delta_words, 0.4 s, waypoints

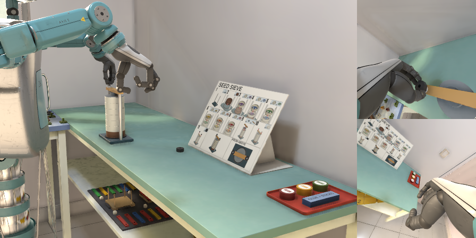R -107 174 1098, 0 100 0, 97 0 25, 21, tips 16 21 106, 17 72 107, 6 44 74. L -326 244 1966, 2 100 -1, -28 0 -96, 25, tips 15 -26 124, 24 -67 125, 7 -66 125. Base. Camera 1273, 0 21 98, 100 0 0

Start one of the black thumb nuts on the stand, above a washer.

R right 0 open 1t500499501i499500500m500500500 L down 3 cw 5 close 15t501488497i499505499m500505498 B500500500
